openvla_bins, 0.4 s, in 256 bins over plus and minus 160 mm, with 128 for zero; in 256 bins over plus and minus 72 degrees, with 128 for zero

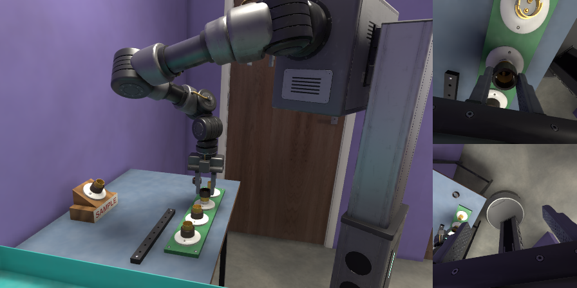R 189 -345 1182, -4 96 26, 84 -10 53, 110. L -37 152 906, -4 97 26, 99 7 -11, 36. Camera 453, 4 -96 -26

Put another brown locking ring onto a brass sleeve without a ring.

128 128 128 128 128 128 255 127 136 130 128 128 128 0
